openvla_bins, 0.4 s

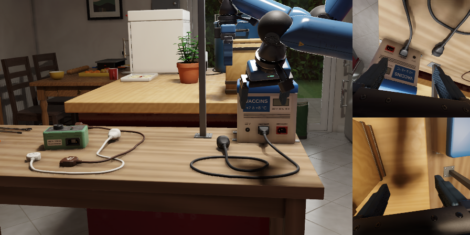R 180 -198 1342, 3 98 22, -12 22 -97, 94. L 225 -45 998, 5 66 75, -99 10 -2, 94. Camera 332, -3 -98 -22

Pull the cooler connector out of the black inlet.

128 128 128 128 128 128 255 146 131 144 142 159 146 255
